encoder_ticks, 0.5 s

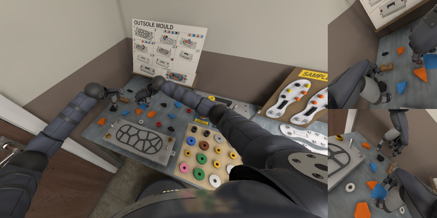R joints 52 18 -56 78 59 -61 -14, 601 -5 77, 1 1 -100, 54 84 2, 21, tips 15 22 124, 15 72 125, 6 44 65, -10 42 58, -22 41 53. L joints 49 29 -51 90 34 -72 34, 634 140 109, 1 0 -100, -98 18 -1, 33, tips 15 -13 125, 15 -78 125, 6 -43 74, -10 -40 65, -21 -39 59. Torso joints 726. Base. Head -14 52. Camera 123 -19 630, 60 -15 -79, -25 -97 0
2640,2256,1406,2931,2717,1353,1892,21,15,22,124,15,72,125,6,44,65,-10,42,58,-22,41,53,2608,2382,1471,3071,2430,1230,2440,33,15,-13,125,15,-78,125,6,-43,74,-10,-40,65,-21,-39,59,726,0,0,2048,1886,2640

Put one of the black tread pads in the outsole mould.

2563,2213,1338,3152,2526,1284,2140,6,15,29,123,15,66,124,6,44,65,-10,42,57,-22,41,53,2612,2380,1469,2832,2577,1442,2155,41,15,-8,124,15,-85,125,6,-44,74,-10,-40,66,-21,-39,60,726,0,0,2048,1887,2640
